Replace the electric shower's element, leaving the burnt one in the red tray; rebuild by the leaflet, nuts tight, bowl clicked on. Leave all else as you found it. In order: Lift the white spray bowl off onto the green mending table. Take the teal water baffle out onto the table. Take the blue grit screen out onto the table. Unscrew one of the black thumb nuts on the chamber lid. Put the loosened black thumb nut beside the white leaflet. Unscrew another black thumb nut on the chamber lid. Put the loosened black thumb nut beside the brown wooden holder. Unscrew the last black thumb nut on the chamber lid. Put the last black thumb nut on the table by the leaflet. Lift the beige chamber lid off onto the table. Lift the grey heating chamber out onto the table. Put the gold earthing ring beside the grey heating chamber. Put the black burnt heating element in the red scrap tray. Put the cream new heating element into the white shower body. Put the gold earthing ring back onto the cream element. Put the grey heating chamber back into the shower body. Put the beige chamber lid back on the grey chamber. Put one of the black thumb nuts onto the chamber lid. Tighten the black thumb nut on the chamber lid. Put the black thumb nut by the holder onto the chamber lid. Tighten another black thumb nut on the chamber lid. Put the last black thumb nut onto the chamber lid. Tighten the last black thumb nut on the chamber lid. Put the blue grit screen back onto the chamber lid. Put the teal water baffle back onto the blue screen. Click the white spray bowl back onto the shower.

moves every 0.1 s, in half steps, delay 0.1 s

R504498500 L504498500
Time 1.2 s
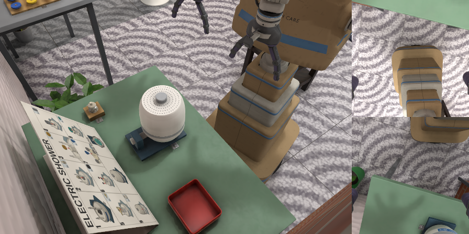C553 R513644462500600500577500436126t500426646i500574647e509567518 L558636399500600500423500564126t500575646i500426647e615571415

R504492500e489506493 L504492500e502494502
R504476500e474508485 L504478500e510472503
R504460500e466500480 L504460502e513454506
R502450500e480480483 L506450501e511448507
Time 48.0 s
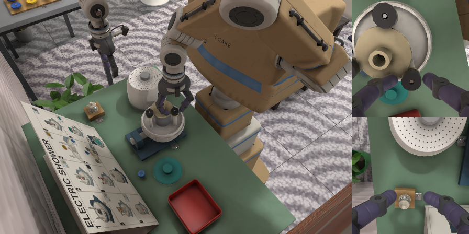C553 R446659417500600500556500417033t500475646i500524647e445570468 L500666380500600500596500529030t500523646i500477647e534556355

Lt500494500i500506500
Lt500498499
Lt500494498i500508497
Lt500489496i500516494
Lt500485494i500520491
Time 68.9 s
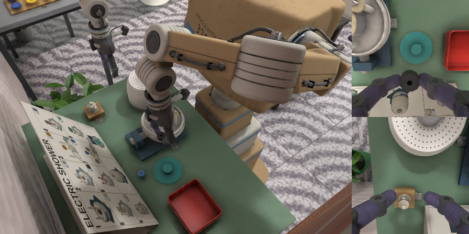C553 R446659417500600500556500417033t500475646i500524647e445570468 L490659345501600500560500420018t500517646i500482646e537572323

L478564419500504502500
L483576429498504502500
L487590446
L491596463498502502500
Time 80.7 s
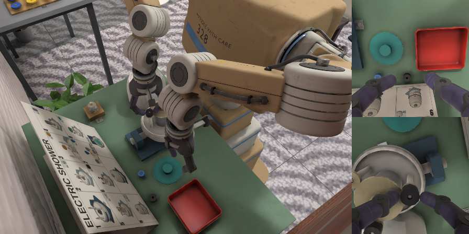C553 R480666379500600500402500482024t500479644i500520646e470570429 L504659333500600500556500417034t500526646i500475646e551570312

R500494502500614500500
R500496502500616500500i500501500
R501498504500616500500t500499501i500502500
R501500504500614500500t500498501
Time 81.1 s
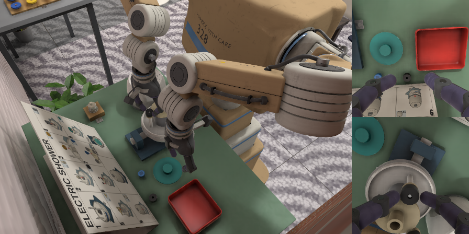C553 R480665379500600500421500561024t500479644i500520646e467574429 L504659333500600500556500417034t500526646i500475646e551570312

R502498502500614500500t500498501i500502501
R502498502500616500500i500502501e499510496
R501498504500616502500e504498499
R501498504500616500500e502502496
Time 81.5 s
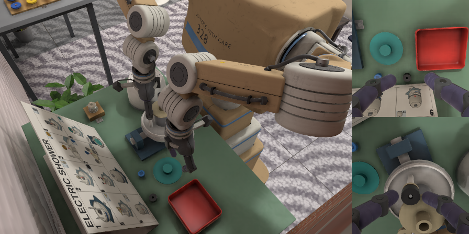C553 R480665379500600500496500600029t500477646i500522647e464578428 L504659333500600500556500417034t500526646i500475646e551570312

R500498502500614500500e500502498
R500498502500618500500e502500498
R501498504500616500500e502500498
R501498504500618500500e500500500
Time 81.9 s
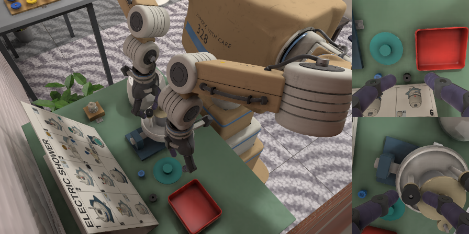C553 R480665379500600500573500569029t500477646i500522647e465578428 L504659333500600500556500417034t500526646i500475646e551570312

R502498502500616500500
R501498504500616500500e500504498
R501498504500614500500e502498500
R500498504500616500500e500500500
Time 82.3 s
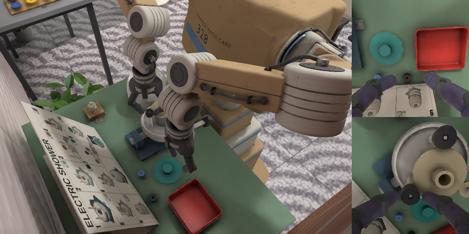C553 R480665379500600500599500490029t500477646i500523647e464578428 L504659333500600500556500417034t500526646i500475646e551570312

R500498502498618500500e500502498
R500498502500616500500e500502498
R501498504500618500500e502500498
R501500504500616500500e500502500
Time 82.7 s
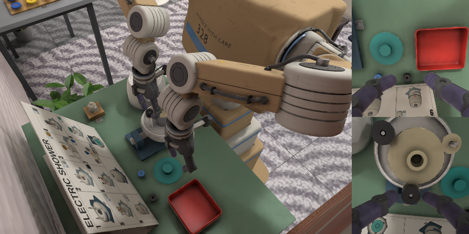C553 R480665379500600500547500412029t500477646i500523647e465578428 L504659333500600500556500417034t500526646i500475646e551570312

R501502504500616500500e498506498
R500504502500594500500
R500502502498548500500
hold
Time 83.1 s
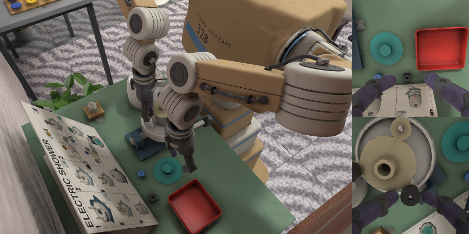C553 R480666379500600500486500401029t500477646i500523647e464579428 L504659333500600500556500417034t500526646i500475646e551570312

hold
hold
Rt500504501i500495500
hold
Rt500505500i500495500
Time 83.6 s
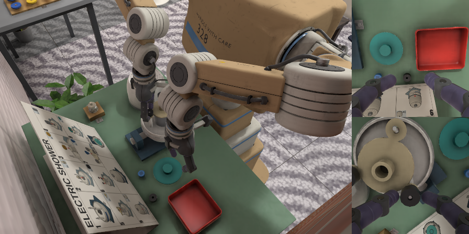C553 R480666379500600500484500401025t500479646i500521647e464580428 L504659333500600500556500417034t500526646i500475646e551570312

Rt500506500i500495500
Rt500505498i500494498
Rt500509496i500487495
Rt500513494i500480491
Ri500481492
Rt500514495i500481492
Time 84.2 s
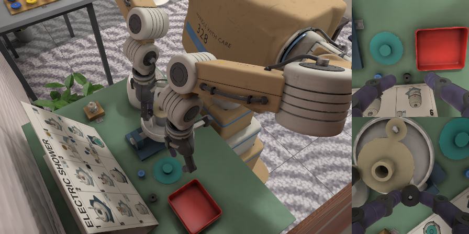C553 R480666379500600500484500401018t500482646i500517646e464580428 L504659333500600500556500417034t500526646i500475646e551570312

hold
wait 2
R502496502500478500500
R502496502500434500500
R501496504500398500500e514478502
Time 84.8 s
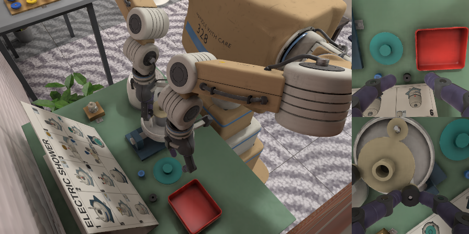C553 R480666379500600500490500400018t500482646i500517646e464579428 L504659333500600500556500417034t500526646i500475646e551570312

R501496504500386500500
R501496504500382500500
R501496504500384500500
R501496504500384500500e520476501
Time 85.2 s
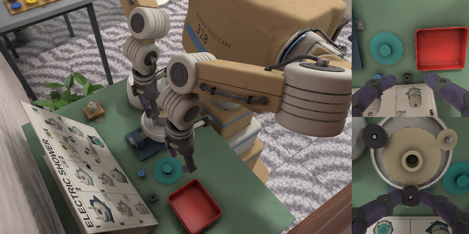C553 R480666379500600500565500424018t500483646i500517646e467575428 L504659333500600500556500417034t500526646i500475646e551570312

R501496504500382500500
R501496504500386500500
R500496504500384500500e506494501
R500496504500384500500e496504500
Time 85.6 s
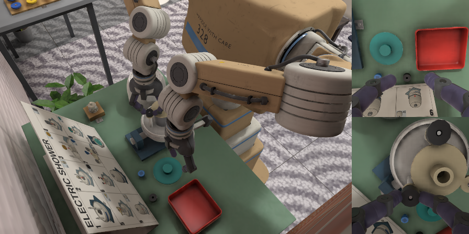C553 R481666379500600500599500510018t500483646i500517646e471570429 L504659333500600500556500417034t500526646i500475646e551570312

R500496504500384500500e494506499
R499498506500384500500e496506500
R499500506498382500500e498502500
R500496504498382502500e500500500
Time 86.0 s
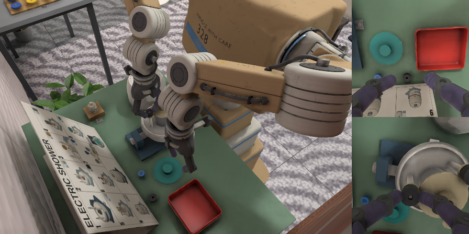C553 R481666379501600501557499582018t500483646i500517646e470570429 L504659333500600500556500417034t500526646i500475646e551570312

R500496504498384502500e500502498
R500496504500386500500e500504498
R500496504500384500500e502500498
R500496504500386500500e500502498
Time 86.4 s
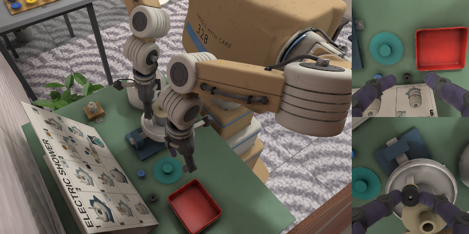C553 R481666379500600500484500599018t500482646i500517646e470570429 L504659333500600500556500417034t500526646i500475646e551570312

R500496504498384500500e498504498
R500496502498386500500e500500500
R500496502500384500500e500502498
R500496502500384502500e498504498
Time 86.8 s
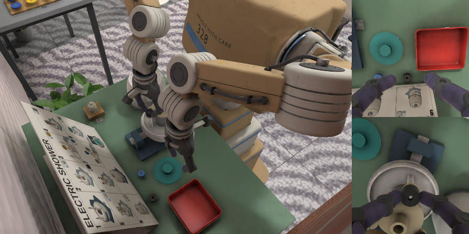C553 R481666379500600500410500543018t500482646i500517646e470570429 L504659333500600500556500417034t500526646i500475646e551570312

R500496502500386500500e500502500
R500496502500404500500e498504500
R500496502500452500500
hold
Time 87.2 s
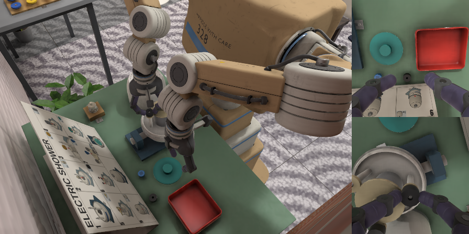C553 R481666379500600500404500471018t500482646i500517646e470571429 L504659333500600500556500417034t500526646i500475646e551570312

hold
Rt500511496i500485494
Rt500504498i500494498
Rt500499500i500501500
Rt500497500i500503500
Rt500496500i500505500
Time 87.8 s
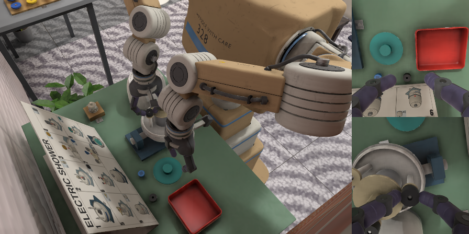C553 R480666379500600500405500469021t500480646i500518647e470570429 L504659333500600500556500417034t500526646i500475646e551570312

hold
hold
Rt500499500
Ri500501500
hold
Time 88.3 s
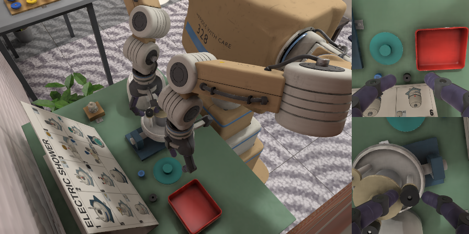C553 R480666379500600500405500469029t500477646i500523647e470570429 L504659333500600500556500417034t500526646i500475646e551570312

R501498504500504500500
R501494504498542500500
R502492502498588500500
R500492502500610500500
R500496504500614500500
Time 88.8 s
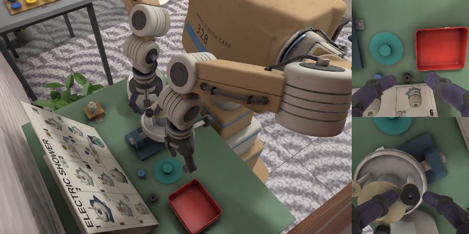C553 R481665379500600500400500502030t500477646i500523647e468572429 L504659333500600500556500417034t500526646i500475646e551570312

R501498504500616500500
R502498502500614500500
R502498502500616500500
R501498504500618500500e499510496
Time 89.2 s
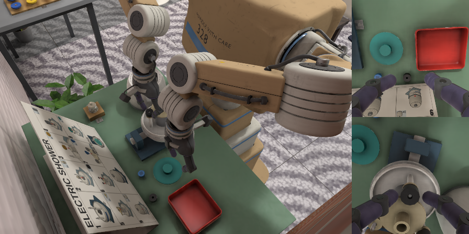C553 R480665379500600500435500576030t500477646i500523647e465577428 L504659333500600500556500417034t500526646i500475646e551570312

R501498504500616500500e504496499
R501498504500616500500
R500498502500616500500e502502496
R500498502500614500500e506496497
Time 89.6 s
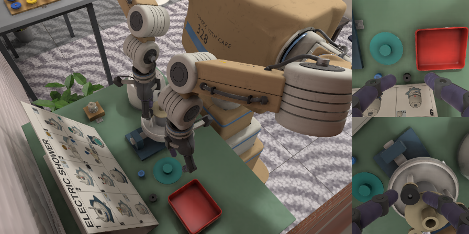C553 R481665379500600500517500599030t500477646i500523647e464578428 L504659333500600500556500417034t500526646i500475646e551570312

R501496504500616500500e502500498
R501498504500614500500e500502498
R500498504500618500500
R502498502500618500500e502504496
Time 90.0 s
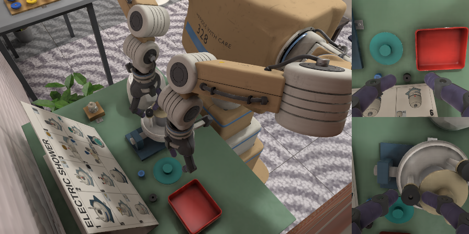C553 R480665379500600500591500542029t500477646i500522646e464578428 L504659333500600500556500417034t500526646i500475646e551570312

R502498502500614500500e506496499
R501498504500614500500e502500498
R501498504500616500500e500500500
R500498504500618500500e498504500
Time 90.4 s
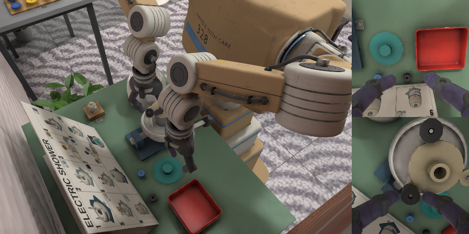C553 R481665379500600500591500458029t500477646i500523646e465578428 L504659333500600500556500417034t500526646i500475646e551570312

R500498502500616500500e500502498
R502498502498614500500e498502500
R502502502498614500500e498506498
R500506504500610500500
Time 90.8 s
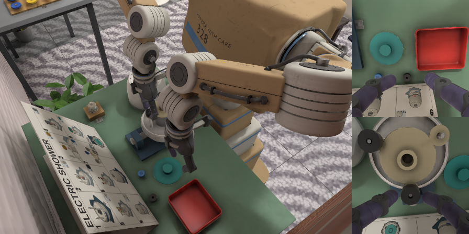C553 R480665379500600500537500407029t500477646i500523646e465578428 L504659333500600500556500417034t500526646i500475646e551570312

R500502504500574500500e498508498
hold
R501498504
hold
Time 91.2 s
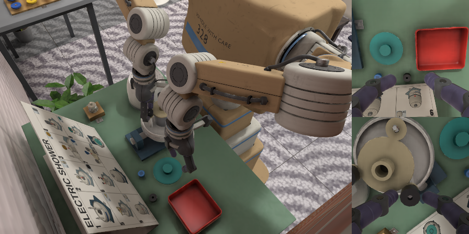C553 R480666379500600500484500401029t500477646i500523646e464579428 L504659333500600500556500417034t500526646i500475646e551570312

R502498502500500500500t500506499i500496500
hold
Rt500505500i500495500
Rt500499500i500495500
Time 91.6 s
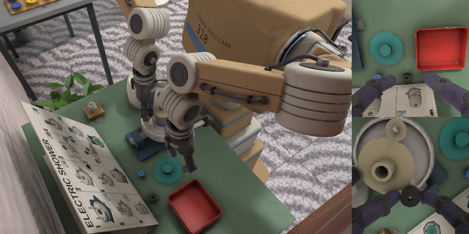C553 R480666379500600500484500401024t500480646i500520646e464579428 L504659333500600500556500417034t500526646i500475646e551570312

Rt500502499i500497499
Rt500508497i500490496
Rt500513495i500484493
Rt500514495i500482493
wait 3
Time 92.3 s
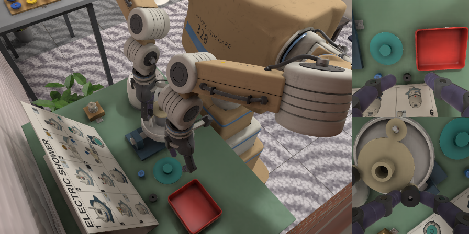C553 R480666379500600500484500401019t500482646i500518646e464579428 L504659333500600500556500417034t500526646i500475646e551570312

Ri500482493
R501496504500494500500
R501496504500456500500
R502496502500414500500
R500496502500390500500
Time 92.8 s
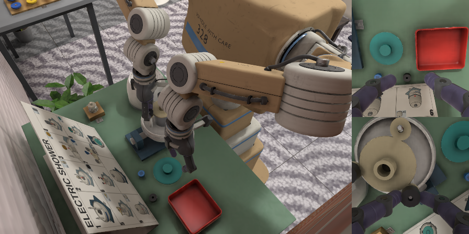C553 R481666379500600500507500400019t500482645i500518646e465578428 L504659333500600500556500417034t500526646i500475646e551570312

R500496504500386500500e514474504
R500496504500382500500
R500496504500382500500
R500496504500386500500
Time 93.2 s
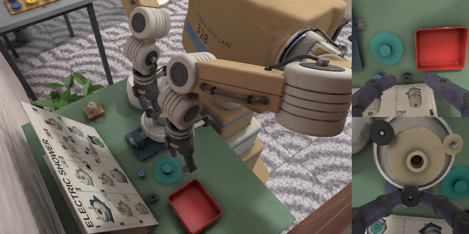C553 R480666379500600500573500432019t500482645i500518646e468574428 L504659333500600500556500417034t500526646i500475646e551570312

R500496504500386500500
R500496504500384500500
R501496504500386500500e504498500
R501496504500384500500e496506500
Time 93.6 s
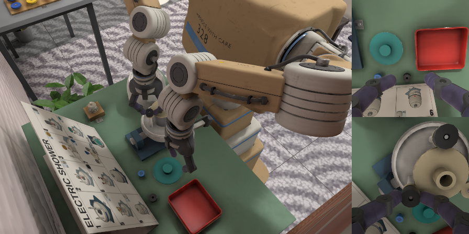C553 R480666379500600500598500521019t500482645i500518646e471570429 L504659333500600500556500417034t500526646i500475646e551570312

R500496504500382500500
R499500506500384500500e500502498
R500498504498384502500e494508499
R500496504498382502500
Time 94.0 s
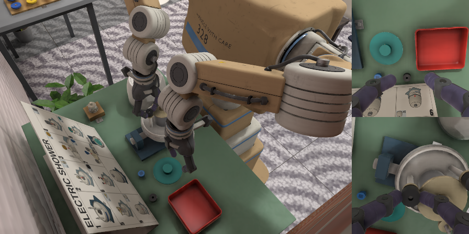C553 R481666379500600500548499588018t500483645i500517646e470570429 L504659333500600500556500417034t500526646i500475646e551570312

R500498504500384500500e502500498
R500498504500384500500e496506498
R500496504500384500500e496504500
R500496504500384502500e500502498
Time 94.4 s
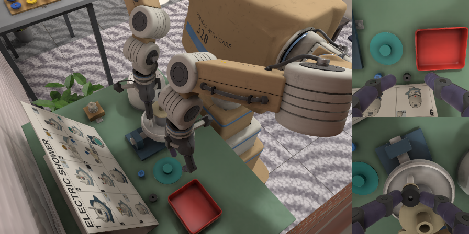C553 R481666379500600500464500593018t500483645i500517646e470570429 L504659333500600500556500417034t500526646i500475646e551570312

R500498504500384500500e500502498
R500498502500384500500e498502500
R500496502500384500500e500502500
R500496502500384500500e500502500
